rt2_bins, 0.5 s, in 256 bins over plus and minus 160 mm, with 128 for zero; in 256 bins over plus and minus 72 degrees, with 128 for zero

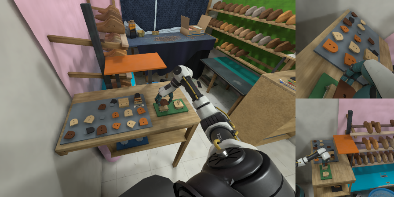R 459 -415 78, 0 0 -100, 34 94 0, 51, tips 15 14 124, 24 79 125, 6 80 125, -10 43 56, -22 42 51. Base. Head -31 44. Camera 62 -49 624, 62 -38 -69, -52 -85 0

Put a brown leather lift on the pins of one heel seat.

0 129 128 111 128 128 128 160 128 128 128 128 128 128 128 128 128 128 128 128 128 128 128 128 128 128 128 128
